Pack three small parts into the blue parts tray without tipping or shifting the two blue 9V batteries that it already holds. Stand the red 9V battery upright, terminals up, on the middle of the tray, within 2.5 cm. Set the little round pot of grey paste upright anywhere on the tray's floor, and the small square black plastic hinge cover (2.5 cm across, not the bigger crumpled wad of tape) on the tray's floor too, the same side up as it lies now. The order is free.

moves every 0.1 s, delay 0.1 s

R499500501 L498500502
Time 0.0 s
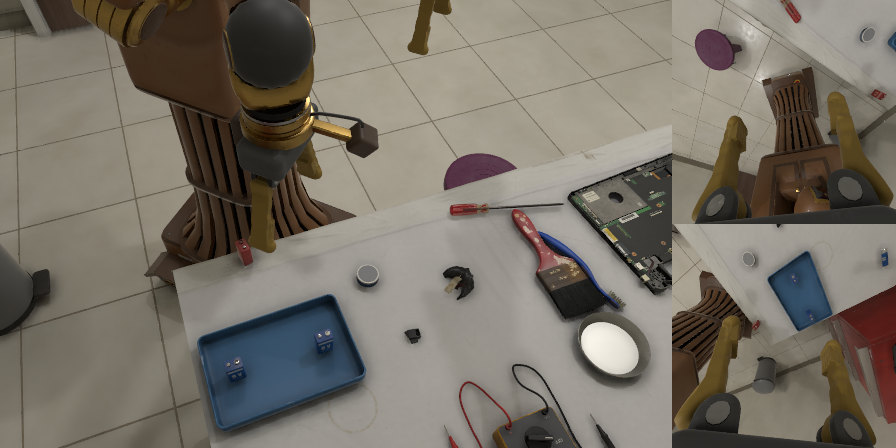C553 R486619345500600500457500410100e459531412 L538620433500600501457501410100e540563509

R500503502500501500500
R503509505500502500493
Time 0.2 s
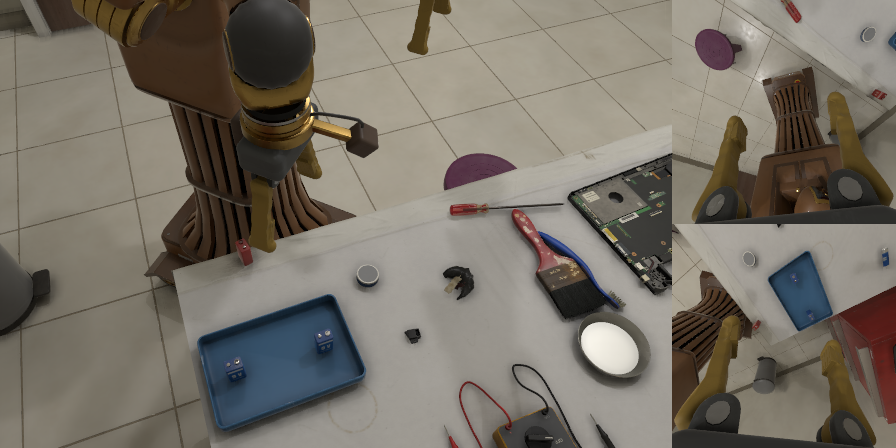C553 R486619345500600500457500410100e459531412 L538620433500600501457501410100e540563509

R510521510500505500500
R517535516500508500493
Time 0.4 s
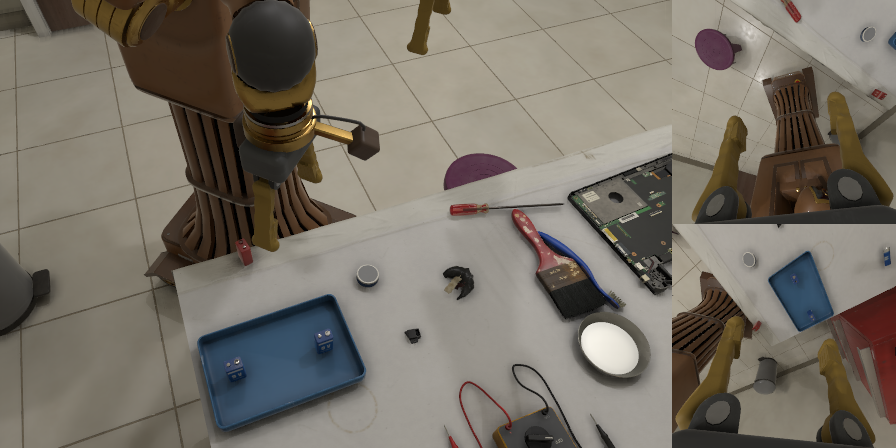C553 R487621346500600500456500410093e459532412 L538620433500600501457501410100e540563509

R524547522500510500500
R528555525500512500494
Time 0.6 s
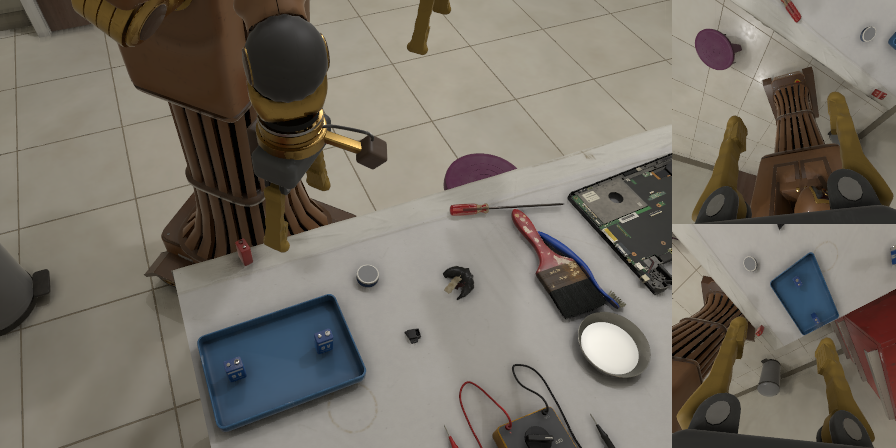C553 R490627349500600501452501412086e462533412 L538620433500600501457501410100e540563509

R530559527500513500500e547536497
R530561527499513499491e547540497
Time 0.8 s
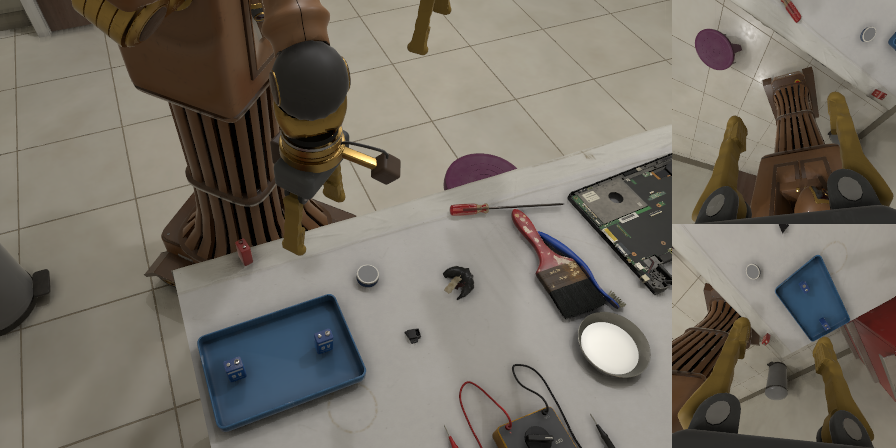C553 R495636352500600501446500416080e467536412 L538620433500600501457501410100e540563509

R530563527499515499500e547544498
R529563527500516499494e545547497
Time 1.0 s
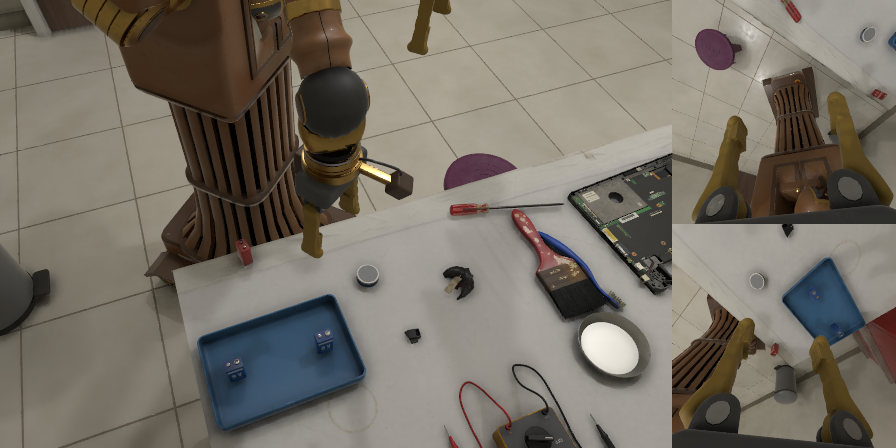C553 R500646356500600500440500420071e473540412 L538620433500600501457501410100e540563509

R528564525500517499500
R526565524500516499497
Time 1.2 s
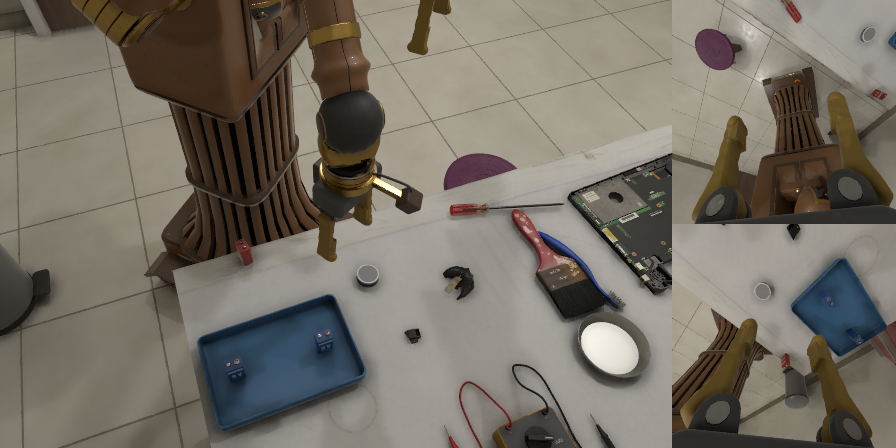C553 R505656360500600500433500426065e479546413 L538620433500600501457501410100e540563509

R523565521500513499500
R520564519500510499500
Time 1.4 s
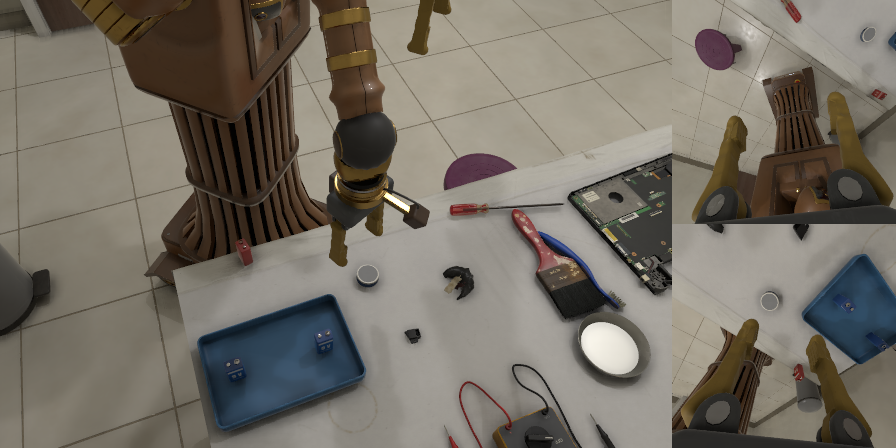C553 R510666364500600500427500432062e484552412 L538620433500600501457501410100e540563509

R514555514500508499500
R508543509500506499500
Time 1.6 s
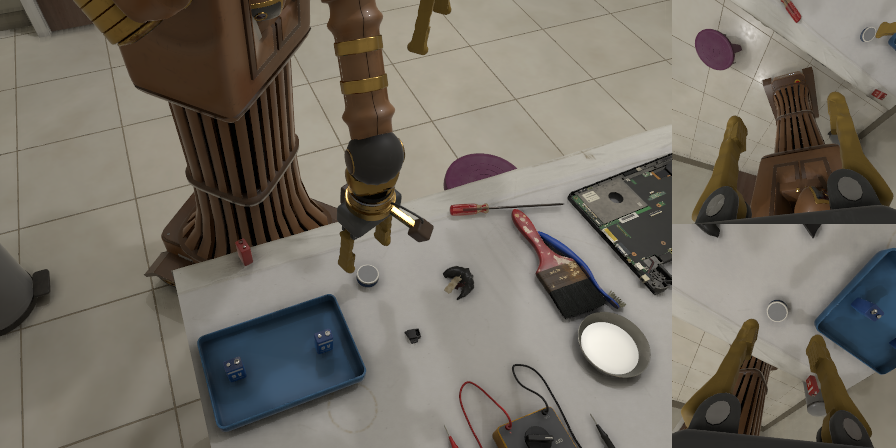C553 R513677367500600500423500436062e489559411 L538620433500600501457501410100e540563509

R503527504499504499500
R500514502499502499497
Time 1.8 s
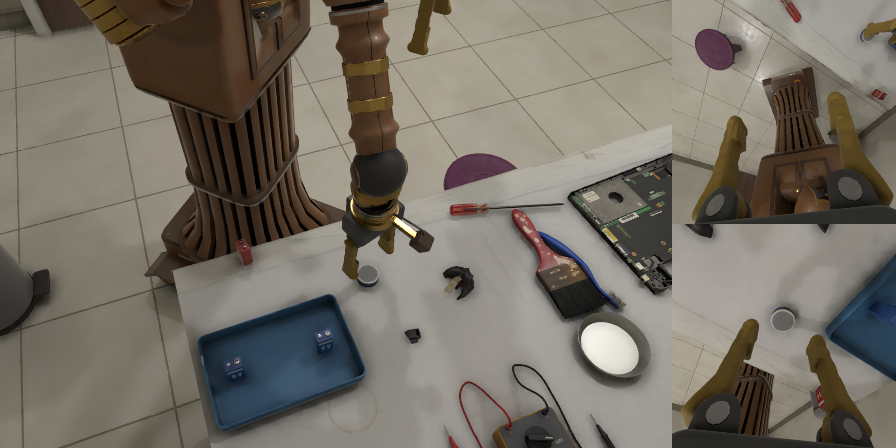C553 R515684368500600500421500439062e492565409 L538620433500600501457501410100e540563509

hold
hold
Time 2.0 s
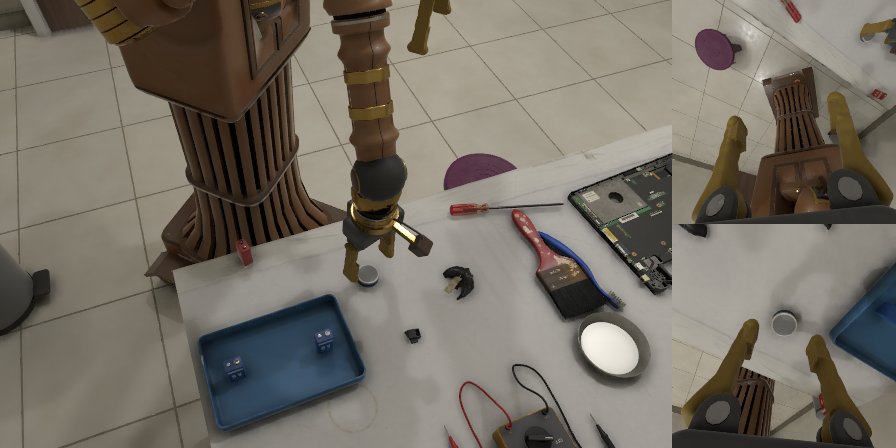C553 R515686368500600500420500439059e493567408 L538620433500600501457501410100e540563509

R498499500500500500500
hold
hold
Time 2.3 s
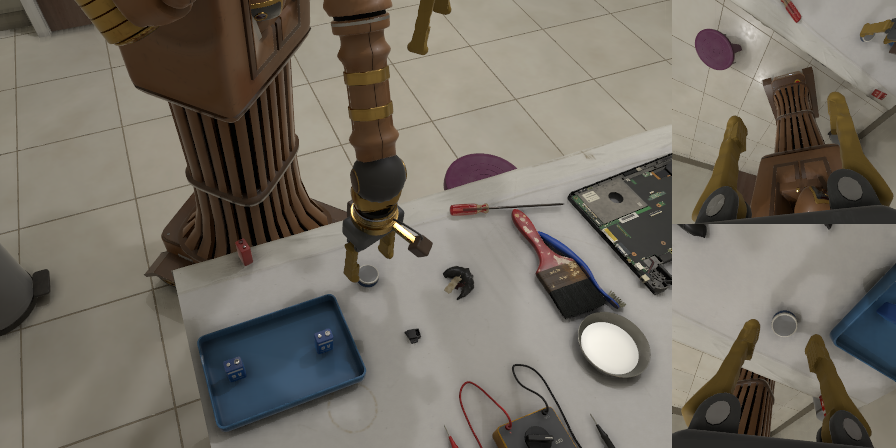C553 R515686368500600500420500439059e493567408 L538620433500600501457501410100e540563509

hold
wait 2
R498499501
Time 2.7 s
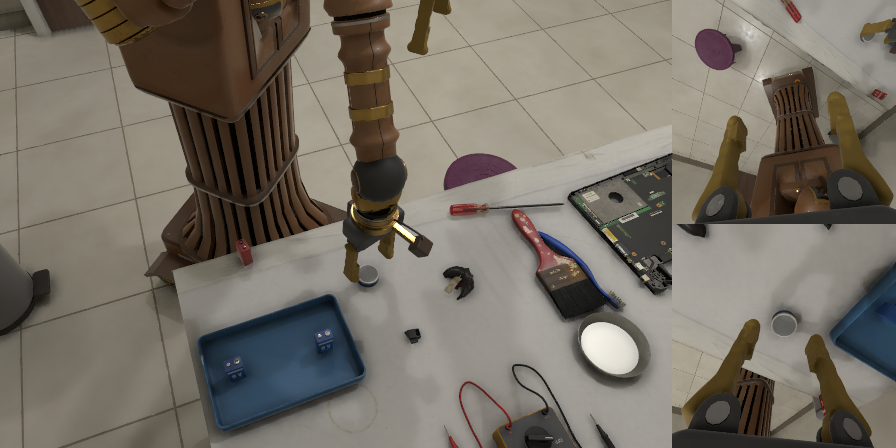C553 R515686368500600500420500439059e493567408 L538620433500600501457501410100e540563509

R497498501
hold
hold
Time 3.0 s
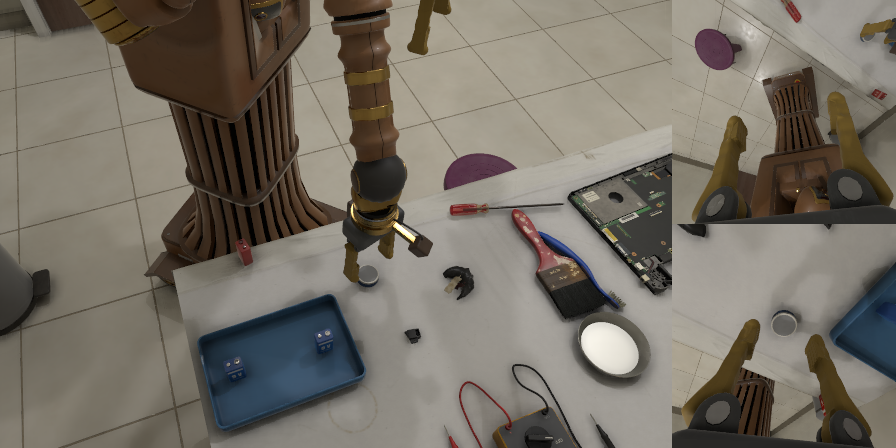C553 R515686368500600500420500439059e493567408 L538620433500600501457501410100e540563509

hold
R498500500
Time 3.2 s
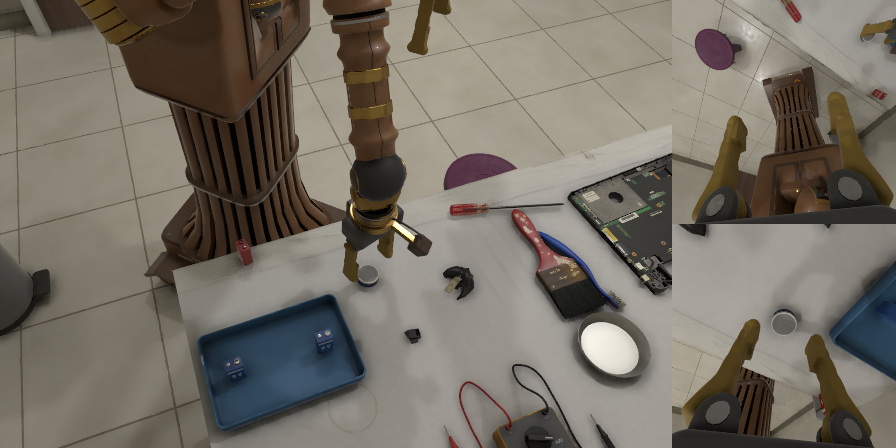C553 R515686368500600500421500439059e493567408 L538620433500600501457501410100e540563509

R499504500
R499509500
R499517500e511529495
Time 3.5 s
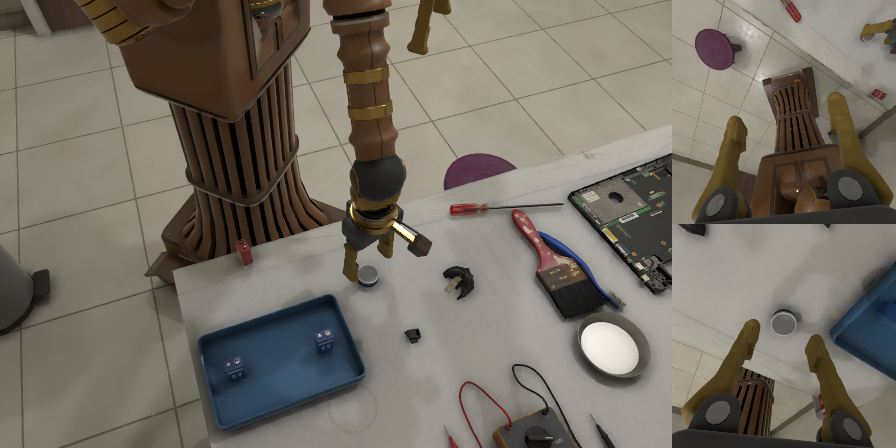C553 R515686368500600500420500439059e493567408 L538620433500600501457501410100e540563509

R499523499500501499500e511532493
R499524500
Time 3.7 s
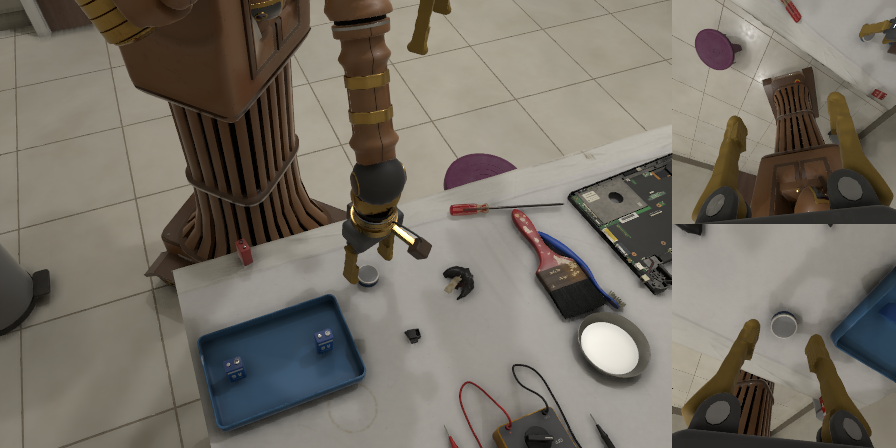C553 R515688368500600500420500439059e493569407 L538620433500600501457501410100e540563509

R499521500
R498514501
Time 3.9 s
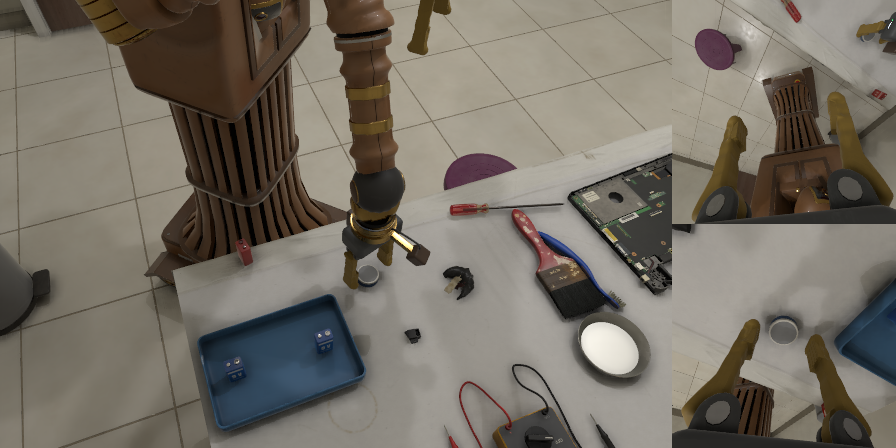C553 R515692368500600500420500440059e494572406 L538620433500600501457501410100e540563509

hold
hold
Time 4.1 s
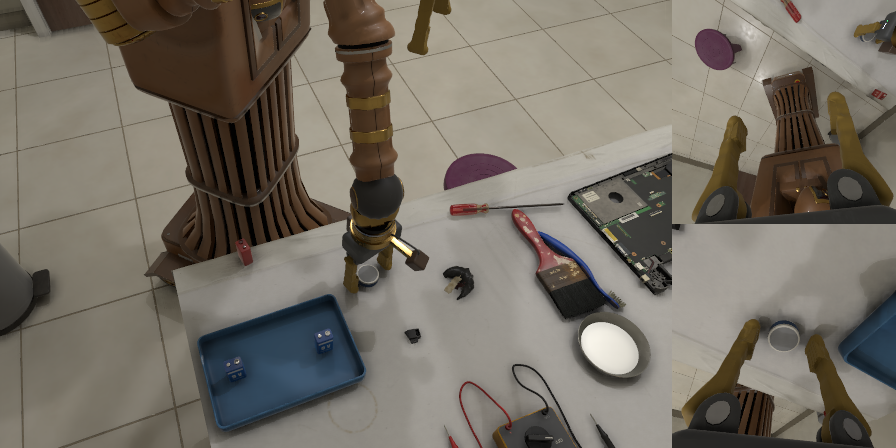C553 R515695368500600500420500440059e495574405 L538620433500600501457501410100e540563509

R499500500
hold
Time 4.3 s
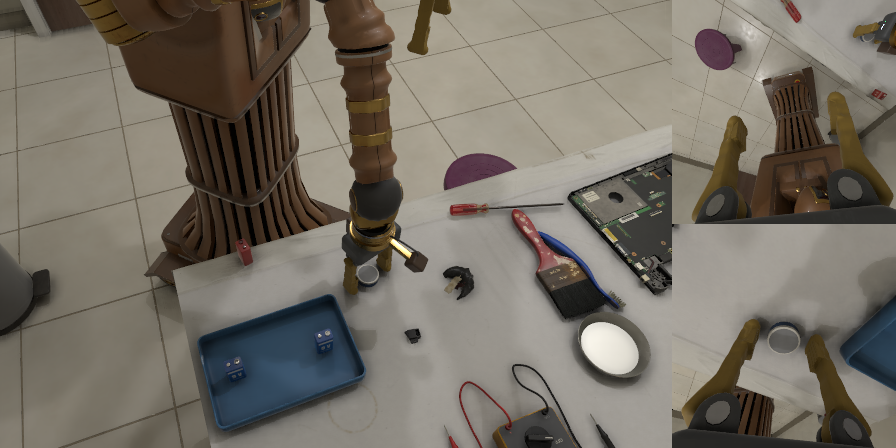C553 R515696368500600500420500440059e495575405 L538620433500600501457501410100e540563509

R498499500500500500471
R498499500
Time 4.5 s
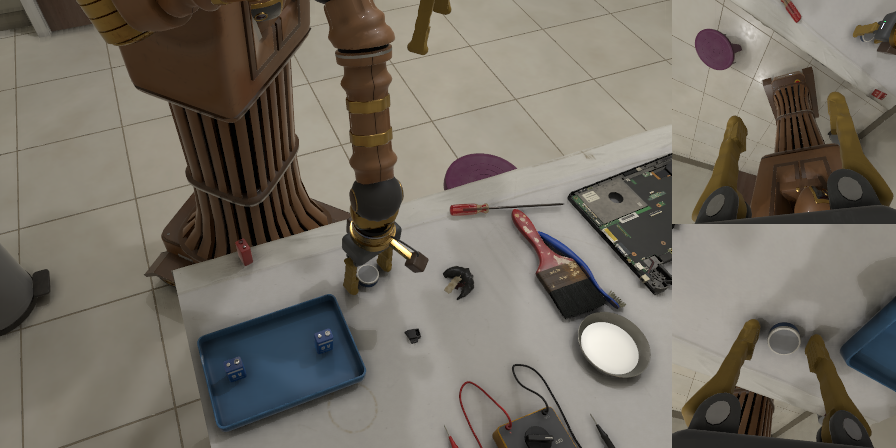C553 R515696368500600500420500440059e495575405 L538620433500600501457501410100e540563509

hold
hold
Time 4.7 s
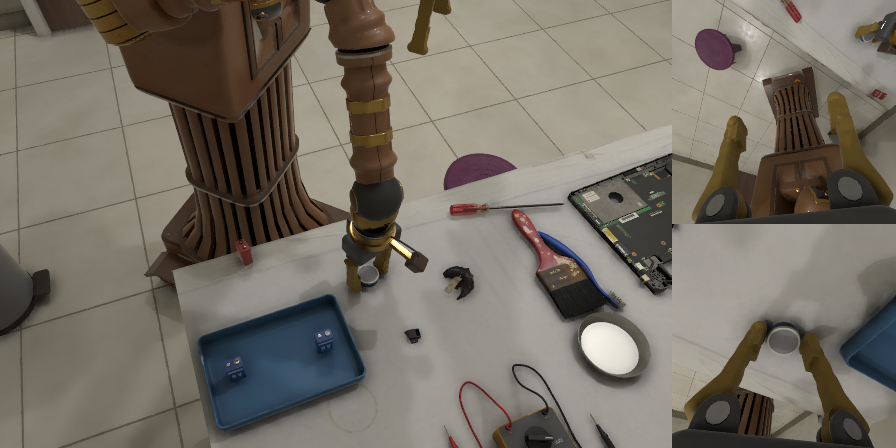C553 R515696368500600500420500440037e495575405 L538620433500600501457501410100e540563509

hold
hold
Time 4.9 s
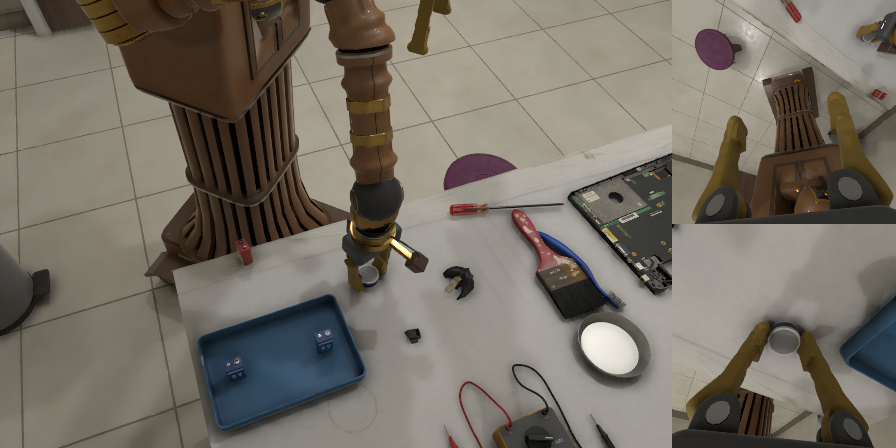C553 R515696368500600500420500440036e495575405 L538620433500600501457501410100e540563509

R498496501500500499492
R498491501
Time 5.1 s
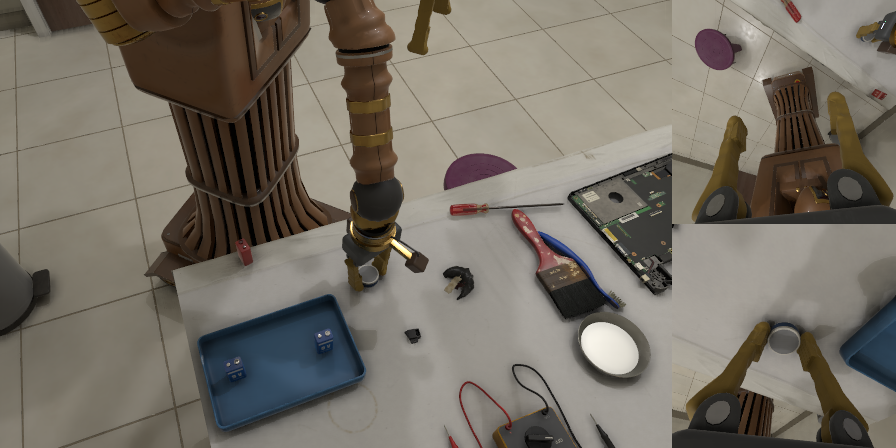C553 R515696368500600500420500440035e495575405 L538620433500600501457501410100e540563509

R498482500
R498471500
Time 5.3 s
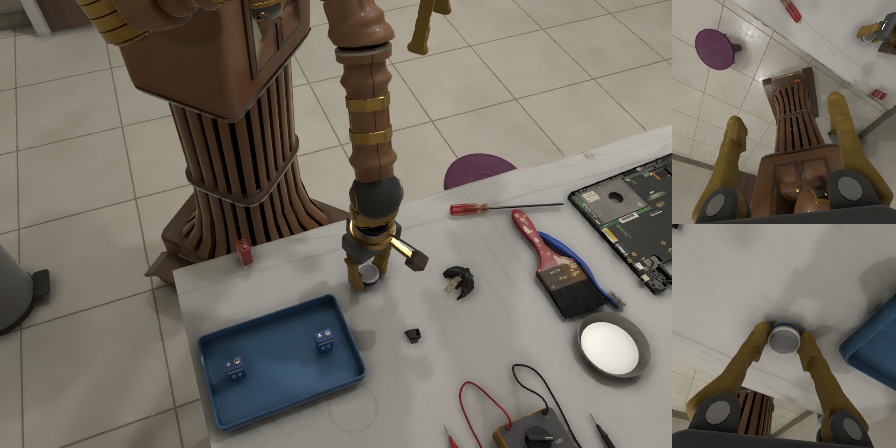C553 R515695368501600500420500440035e495574405 L538620433500600501457501410100e540563509

R498467500
R498470500
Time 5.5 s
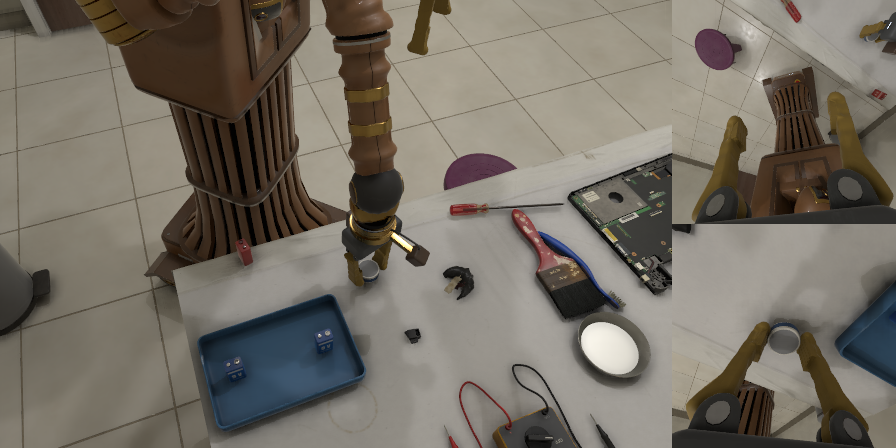C553 R515690368501600500420500440035e494571406 L538620433500600501457501410100e540563509

R498479501
R498488500
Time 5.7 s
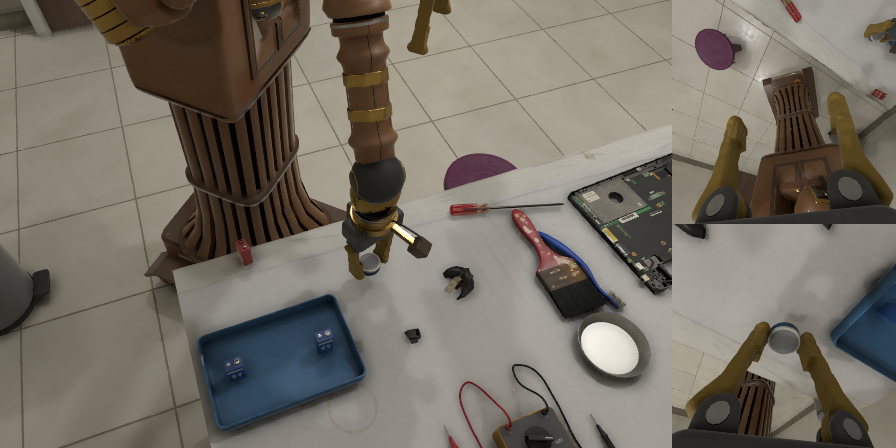C553 R515685368501600500420500440035e493567408 L538620433500600501457501410100e540563509

hold
hold
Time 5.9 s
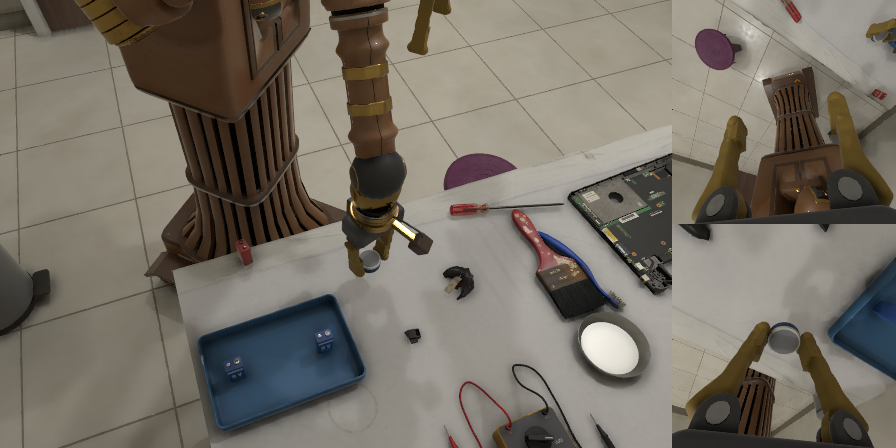C553 R515684368501600500420500440035e492566409 L538620433500600501457501410100e540563509

hold
R499499501500500500500
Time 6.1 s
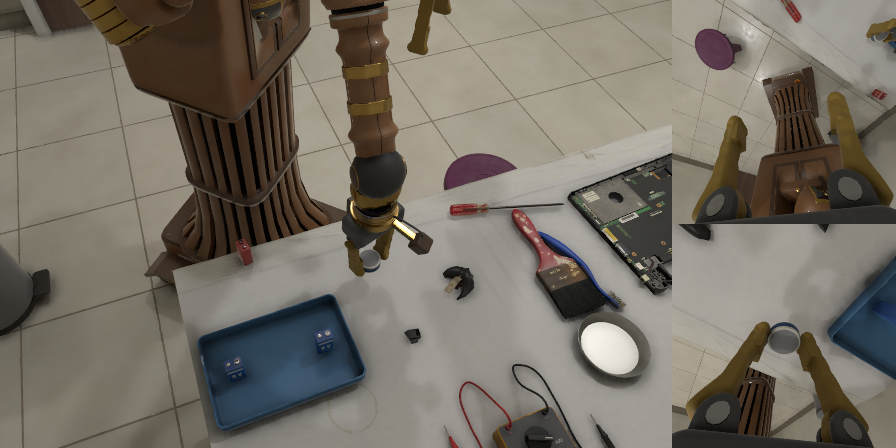C553 R515684368500600500420500440035e492565409 L538620433500600501457501410100e540563509

hold
hold
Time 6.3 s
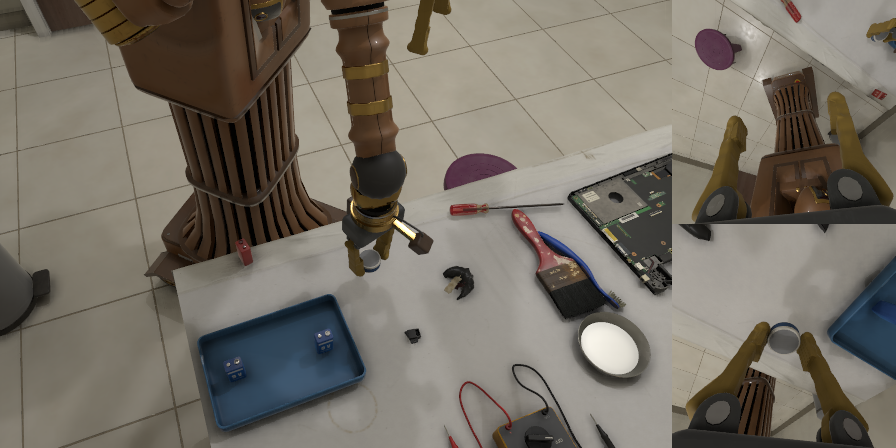C553 R515684368500600500420500440035e492565409 L538620433500600501457501410100e540563509

R493499496500502500500
R486499489500503500500
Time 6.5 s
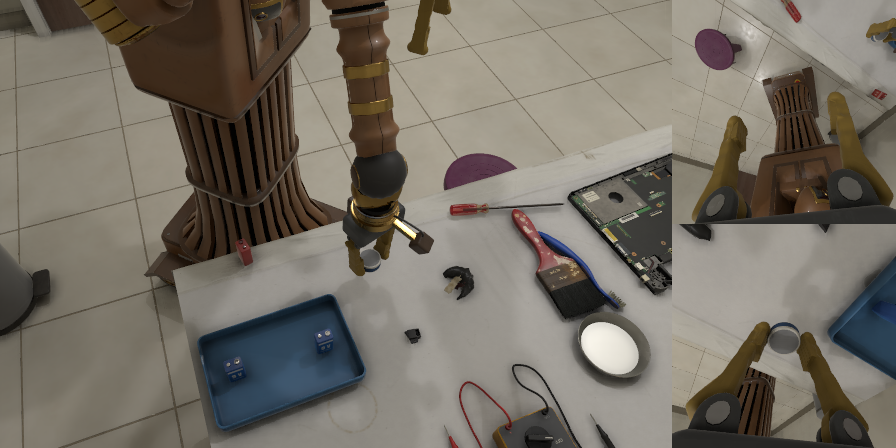C553 R515684368500600500420500440035e492566409 L538620433500600501457501410100e540563509

R474499478500506500500e500510481
R462499468500509500500e496509472
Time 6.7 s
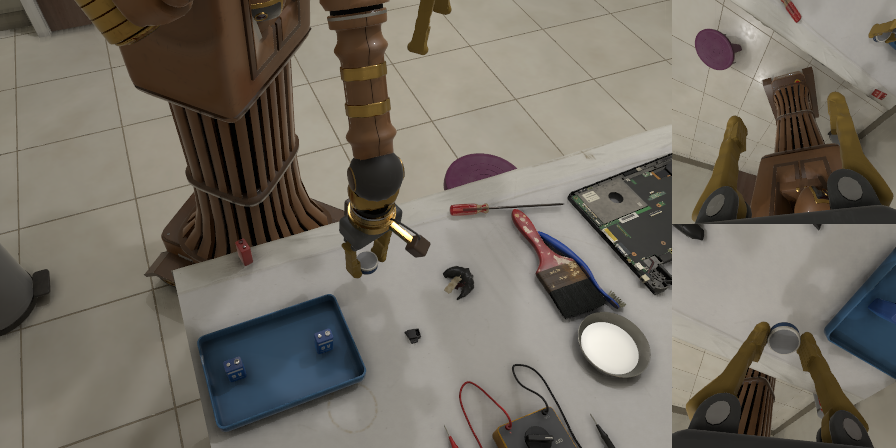C553 R513684366500600500419500441035e492565408 L538620433500600501457501410100e540563509

R452499460500512500500e491508464
R447500455500514500500e488509459
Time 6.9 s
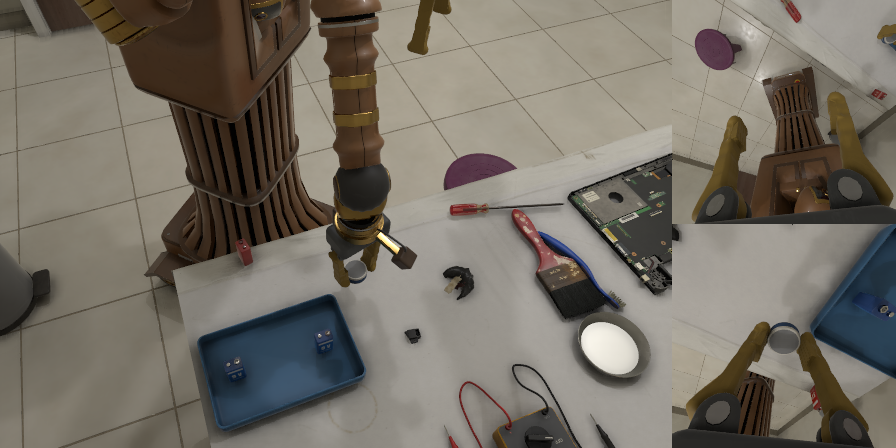C553 R509684363500600500417500444035e490565404 L538620433500600501457501410100e540563509

R446502454500515500500e487513458
R449507457500514500500e488518460
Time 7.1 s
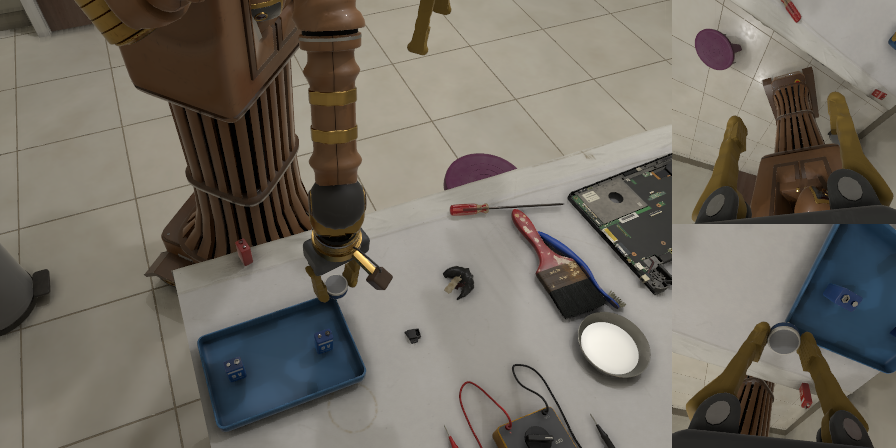C553 R499684354500600500412500452035e487564397 L538620433500600501457501410100e540563509

R459517466499510500500
R471526477
